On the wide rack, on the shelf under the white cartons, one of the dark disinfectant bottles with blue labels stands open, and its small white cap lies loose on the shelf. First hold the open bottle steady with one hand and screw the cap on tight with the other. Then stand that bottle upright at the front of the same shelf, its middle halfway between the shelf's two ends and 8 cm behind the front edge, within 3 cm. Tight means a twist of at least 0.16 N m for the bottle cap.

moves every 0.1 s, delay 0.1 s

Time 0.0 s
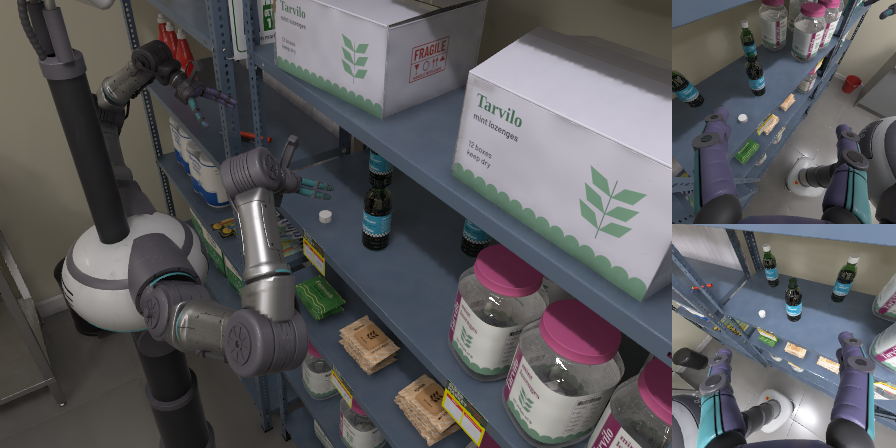C537 R487620441535558574589504455083t500450596i508549597m492549597e479631368 L442622509577554467459503409083t500550596i508451597m492451597e369636534

hold
L501502500500499500500t500499500i500501500m500501500
R501501501 L503507501500498501500
R502503502 L507515502500496502500t500498500
R502505503501500499500 L513523504500494503500t500489503i500508502m500508502
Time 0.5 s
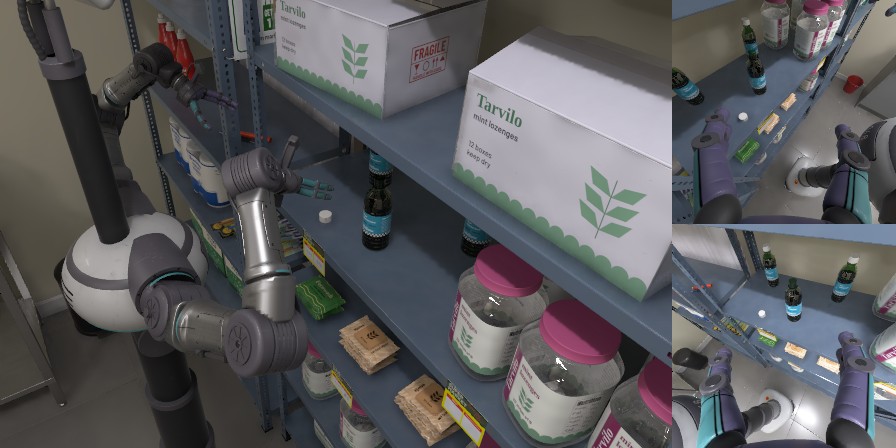C537 R488621441535558574589504455083t500450596i508549597m492549597e479632368 L444626509578555470462502407083t500549596i508452597m492452597e369637535

R503507505501501499500 L520529508498489502500t500498500i500502500m500502500
R505509506501501499500 L528531512497483498500t500497500i500504500m500504500
R506511507502501499500 L533526514495480492500t500499498i500502499m500502499
R507513509502501499500 L535518513493481487500i500503499m500503499
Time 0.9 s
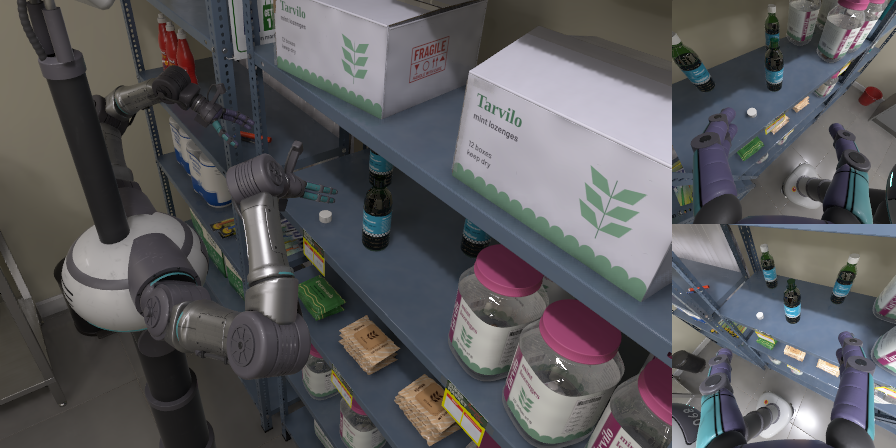C537 R490625444537555575589503454083t500450596i508549597m492549597e480633367 L456638514585551486485498401076t500544597i508457597m492457597e371639536

R509515511502501499500 L535509510492485483500t500497499i500504499m500504499
R510517512502502498500 L534502506491489480500t500497500i500504500m500504500e517500505
R510519512503502498500 L533496499490496479500t500497500i500505500m500505500
R509520513503501498500 L531493491489502478500t500497500
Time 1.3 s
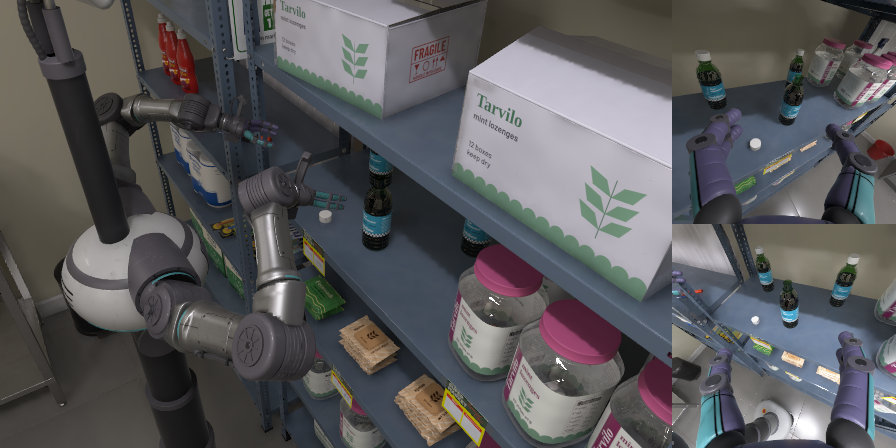C537 R494632449540552576588503452083t500450596i508549597m492549597e482636368 L471639517597524494498486401068t500540596i508461597m492461597e378639538

R509520513503501498500 L527493484489508480500t500497500i500505500m500505500
R510519513503502498500 L524495477490515484500t500497500
R510519513503502497500 L520500473491519490500t500497500i500504500m500504500
R509520514503502497500 L516507470493522496500t500497500
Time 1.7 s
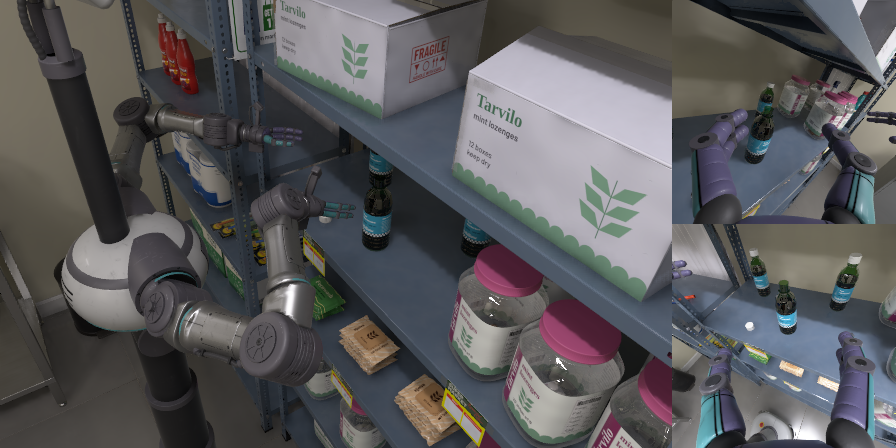C537 R499641455544547577587501450083t500450596i508549597m492549597e484638369 L482638506596499473474472408060t500537596i508466597m492466597e390644540

R509520514503502498500 L513514470496523503500t500497500
R509520513503502498500 L510521473498522509500t500494500i500505500m500505500
R508520513504502497500 L508526477501519514500t500484499i500514499m500514499
R508520514504502497500 L506531483503516518500t500499500i500499500m500499500
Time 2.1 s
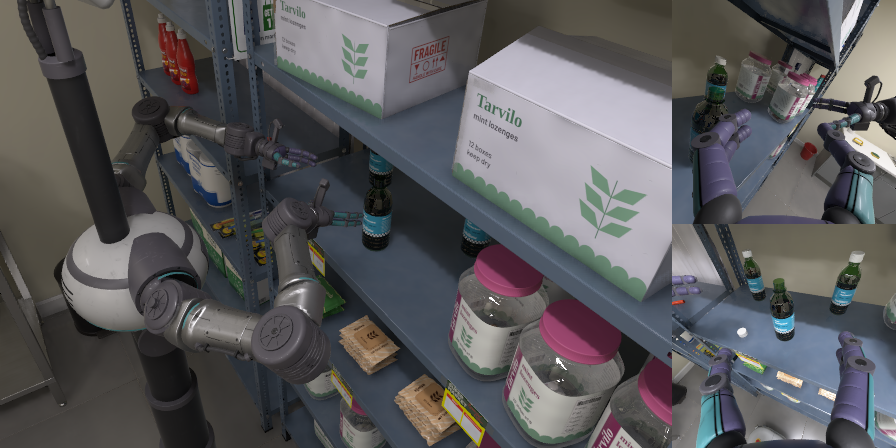C537 R503650461548541578585501447083t500450596i508549597m492549597e488640373 L487647494582509443449464422047t500530596i508471597m492471597e400638538

R508520514504502497500 L505533491506510521500i500496500m500496500
R508520514504503497500 L505533498508505523500
R507520514504503497500 L504533504509502523500t500504500
R507520514504503496500 L504532508510500523500
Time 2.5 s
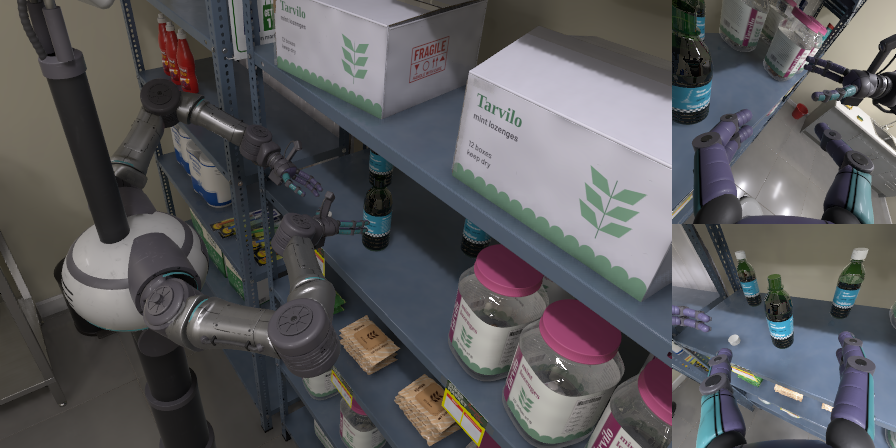C537 R507659468552534578583500444083t500450596i508549597m492549597e492643379 L489662492567541438454456423053t500532596i508468597m492468597e409624528

R506520514505503496500 L504529513510496523500
R505520515505503496500 L503527517511491521500
R505520515505503496500 L502524520512488519500
R503519514506503496500 L502521523513487519500
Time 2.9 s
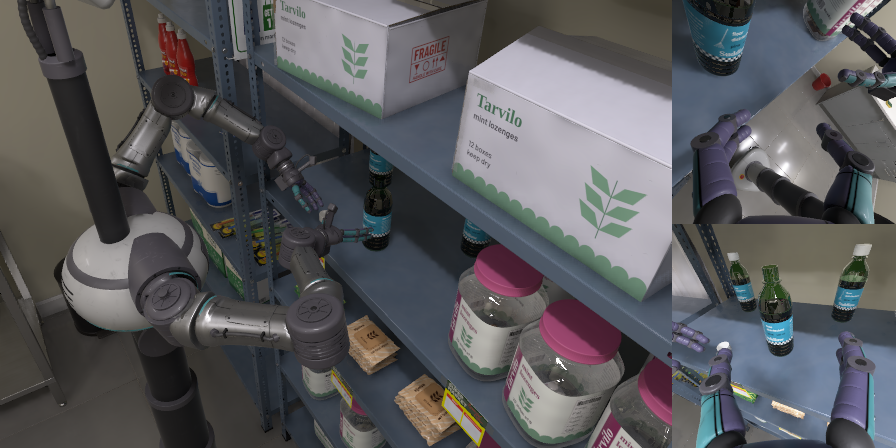C537 R509668474558525578580500440083t500450596i508549597m492549597e496649387 L490675500555570454478459411054t500533596i508468597m492468597e419617516

R501517513506503495500e506521519 L502518524513486517500
R500516512506503495500 L502514525513484514500
R499513510505503496500 L502511527513482512500
R497510509504503496500 L501509529513481511500
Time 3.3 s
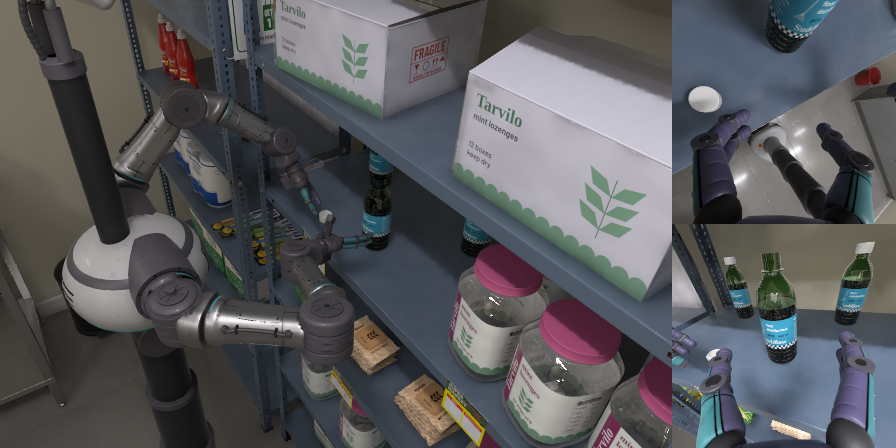C537 R510675480563514576577500437083t500450596i508549597m492549597e499657395 L491682512544588482509476403054t500533596i508468597m492468597e427616503

R497508507504502497500 L500507528513482509500
R497507505504502498500 L501505526513483508500
R497505504503502498500 L501504521510486507500
R498502502 L501503513506491505500
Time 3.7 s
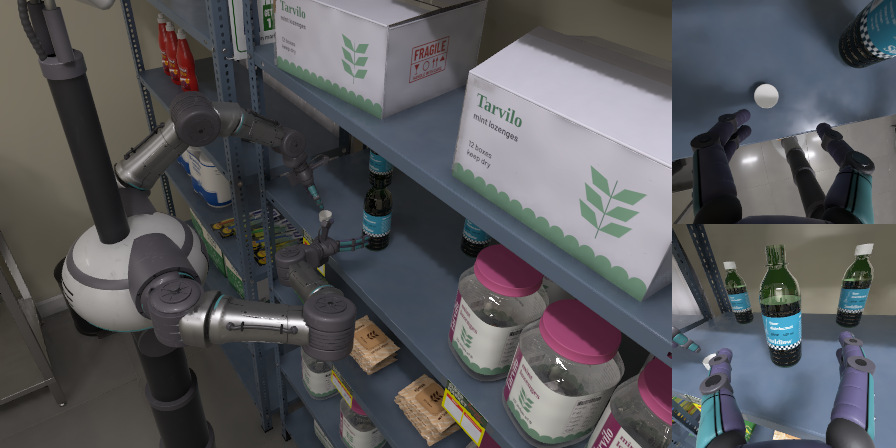C537 R509678482566508575575500434083t500450596i508549597m492549597e499661400 L492685523534594509535496407054t500533596i508468597m492468597e435619494

R499501501 L500501507503495502500
hold
L499500500501500500500
hold
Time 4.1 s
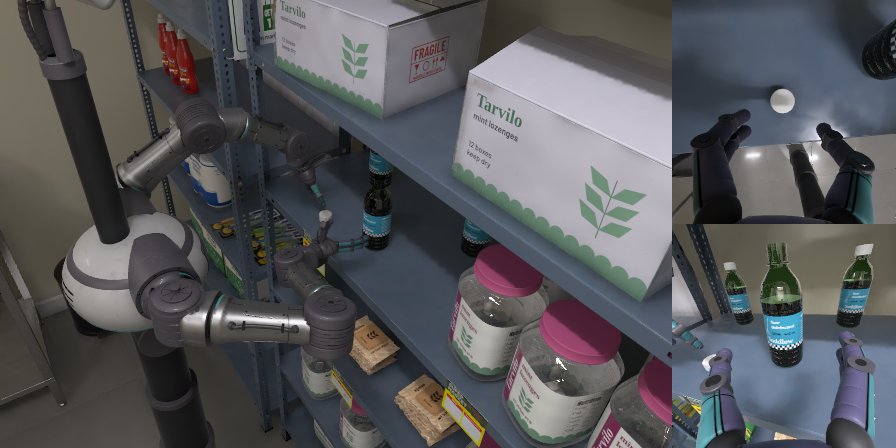C537 R509679483566507575575500434083t500450596i508549597m492549597e499661400 L492685525532594514539500408054t500533596i508468597m492468597e436621492

hold
R503500504 L501505501t500499500i500501500m500501500
R506500509 L502511502t500497500i500502500m500502500
R512501516 L505520503t500498500i500501500m500501500
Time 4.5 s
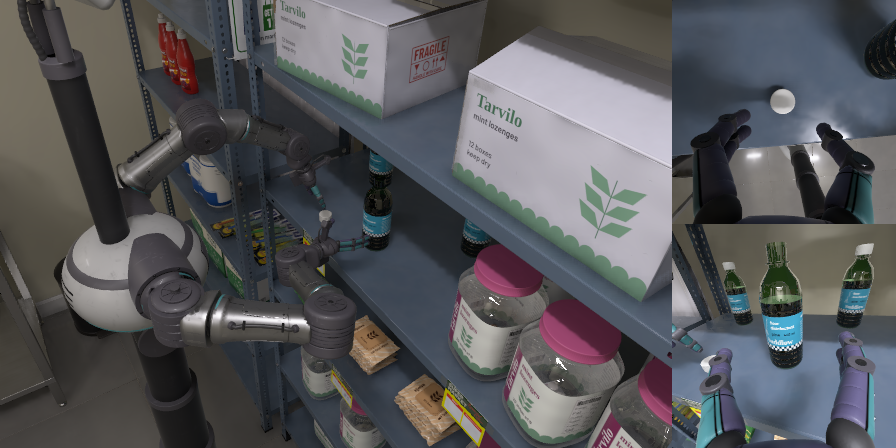C537 R510679484566507575575500434083t500450596i508549597m492549597e499661402 L492688526532594514539500408053t500532596i508468597m492468597e437622493

R519503523 L507526504t500490499i500507500m500507500
R524504529 L507525504t500501500i500501500m500501500
R526504533 L506521503t500498500i500504500m500504500
R524503530 L504515502t500494500i500505500m500505500
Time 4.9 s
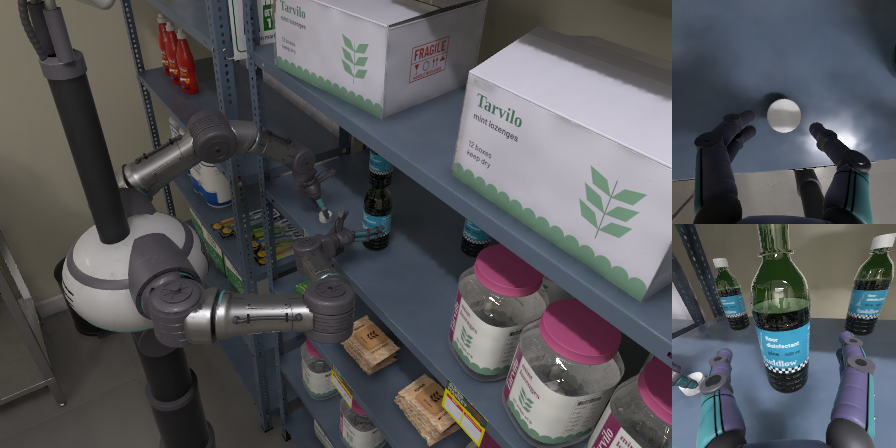C537 R520680497566507575575500434083t500450596i508549597m492549597e499662412 L495698527532594514539500408046t500529596i508472597m492472597e441630496

R519502523 L503510502t500480496i500514498m500514498
R514501517 L501505501t500501500i500502500m500502500
R510501513 Lt500502500i500502500m500502500
R508501509 Lt500494499i500505500m500505500
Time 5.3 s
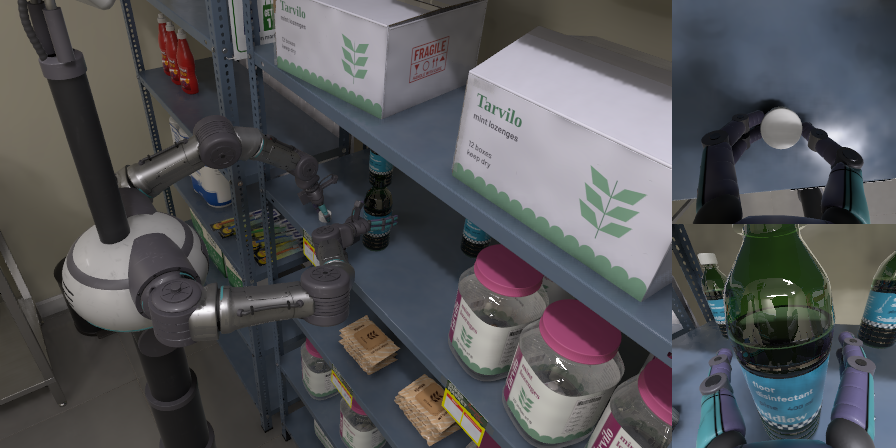C537 R528681505566507575575500434083t500450596i508549597m492549597e497662420 L496701528532594514539500408034t500523596i508478596m492478596e442632497

R506501507 Lt500475491i500518495m500518495
R503500504 Lt500465480i500527489m500527489
Lt500495499i500506499m500506499
Lt500483493i500517495m500517495
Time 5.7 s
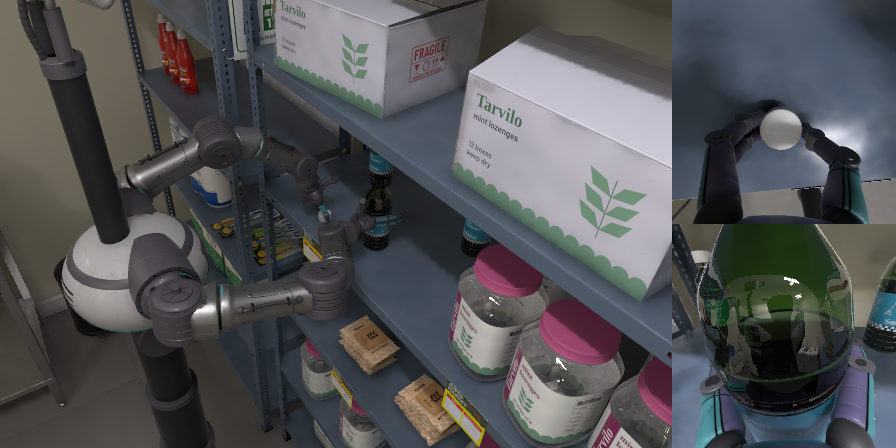C537 R529681507566507575575500434083t500450596i508549597m492549597e496663422 L496701528532594514539500408024t500516595i508481596m492481596e442632497

Ri500498500m500498500 Lt500472482i500527488m500527488
Ri500495500m500495500 Lt500468478i500529486m500529486
Lt500467477i500529486m500529486
Ri500496500m500496500
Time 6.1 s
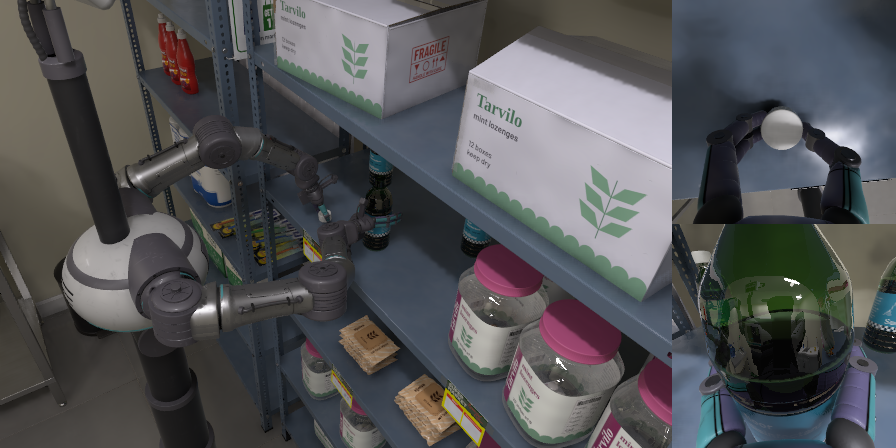C537 R529681507566507575575500434083t500450596i508545597m492545597e496663422 L496701528532594514539500408023t500516595i508482596m492482596e442632497

Ri500496500m500496500
Ri500496500m500496500 Lt500468478
Ri500496500m500496500
Ri500496500m500496500
Ri500496500m500496500
Ri500496500m500496500
Ri500496500m500496500
Ri500496500m500496500
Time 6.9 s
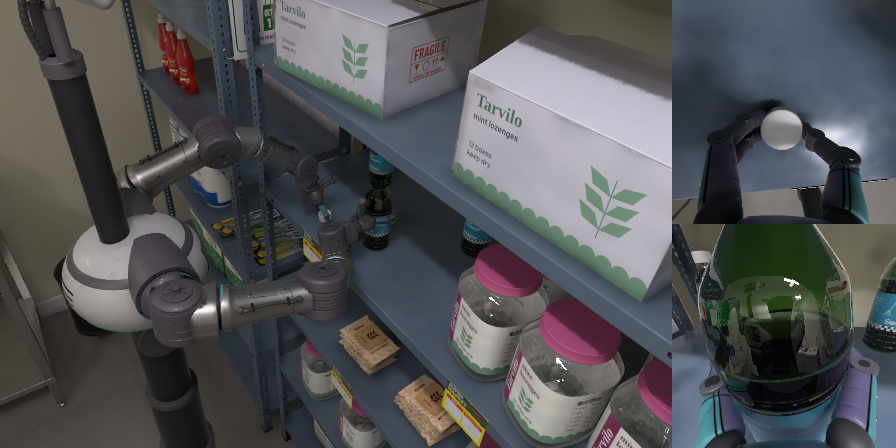C537 R529681507566507575575500434074t500450596i508535597m492535597e496663422 L496701528532594514539500408023t500516595i508482596m492482596e442632497

Ri500496500m500496500
Ri500496500m500496500
Ri500496500m500496500
Ri500496500m500496500
Ri500496500m500496500
Rt500501500i500500499m500500499
Rt500518505i500489499m500489499
Rt500536503i500477495m500477495
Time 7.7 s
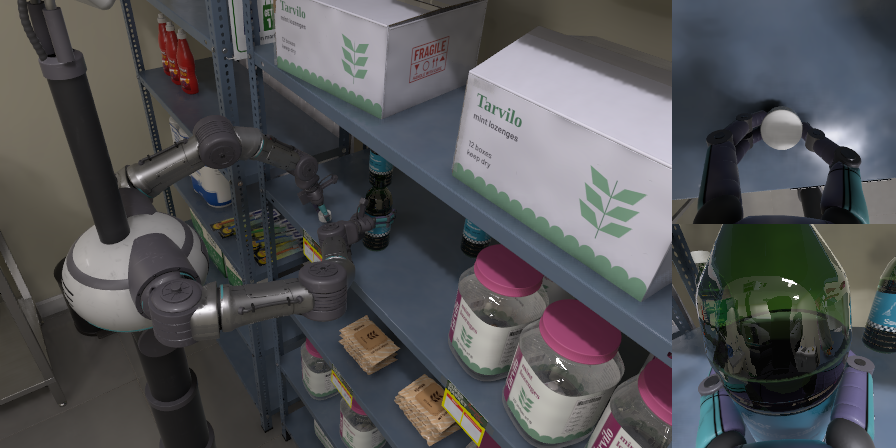C537 R529681507566507575575500434068t500451596i508530597m492530597e496663422 L496701528532594514539500408023t500516595i508482596m492482596e442632497

Rt500547497i500468490m500468490
Rt500537495i500468489m500467488
Rt500534489i500465485m500464485
Ri500467486
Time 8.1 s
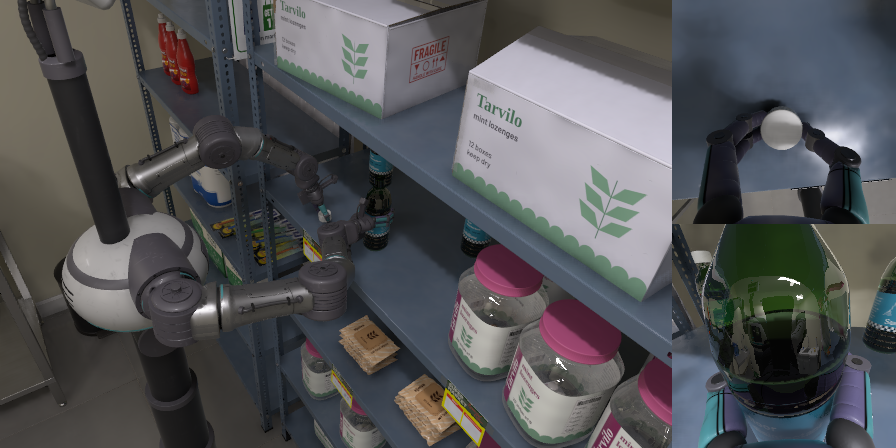C537 R529681507566507575575500434042t500470599i508524596m492524596e496663422 L496701528532594514539500408023t500516595i508482596m492482596e442632497

Rm500467486
hold
R500496500t500525492i500471487m500470486 L499497499
R499492499 L498492499
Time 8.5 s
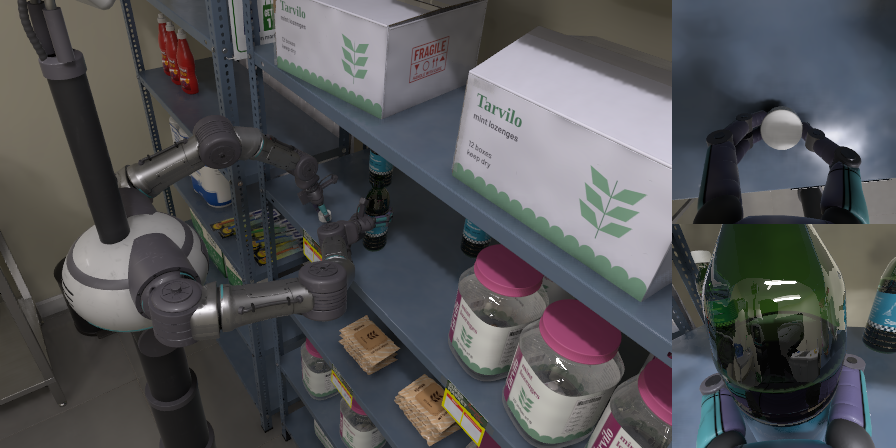C537 R529681507566508575575500434034t500474596i508520596m492520596e496662422 L496701528532594514539500408023t500516595i508482596m492482596e442632497

R494486496501499499500 L496485498
R486484492500497499500 L492479496
R476489485500494500500e506494479 L485474492500502501500
R468495480500491501500e506500474 L479472488499504501500e481470493
